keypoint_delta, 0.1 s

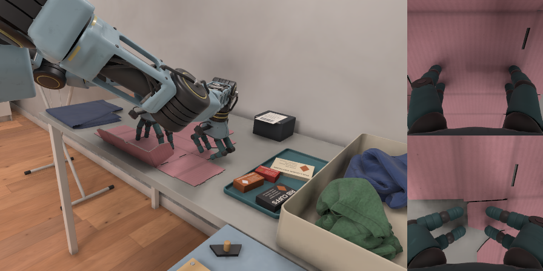R 39 403 822, -11 99 8, -75 -14 65, 30, tips 19 -24 109, 19 23 109, -19 23 109, -19 -23 109. L -148 390 888, 0 100 0, -74 0 67, 112, tips 19 66 131, 19 -66 131, -19 -66 131, -19 66 131. Base. Camera 404, 2 38 93, 100 -5 0

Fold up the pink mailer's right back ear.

R495506506504500498497499504t500499501i500502501m500502501r500498501 L498510501509500493492500507t500494502i500510503m500507503r500492503 B500500500
